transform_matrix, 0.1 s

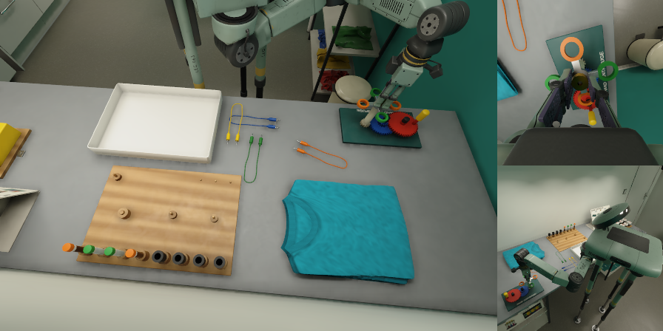R 529 394 159, 0 0 -100, -79 61 0, 27. Base. Camera 875 -183 720, -42 14 -90, 33 95 0
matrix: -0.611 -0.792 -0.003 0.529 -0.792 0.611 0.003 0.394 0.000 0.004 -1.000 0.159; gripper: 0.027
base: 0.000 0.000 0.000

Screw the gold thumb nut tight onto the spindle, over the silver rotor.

matrix: -0.926 -0.377 -0.006 0.530 -0.377 0.926 0.004 0.394 0.004 0.006 -1.000 0.158; gripper: 0.010
